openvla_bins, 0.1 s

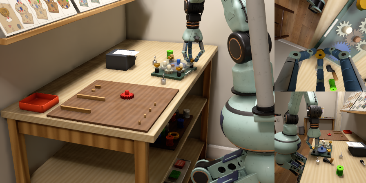R 261 -156 1783, 2 93 36, -90 -13 41, 24, tips 0 -20 146, 18 9 146, -17 10 146. Base. Camera 554, -1 -93 -36

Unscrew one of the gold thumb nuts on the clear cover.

128 128 128 127 87 112 16 128 128 128 128 128 128 128 128 128 128 128 128
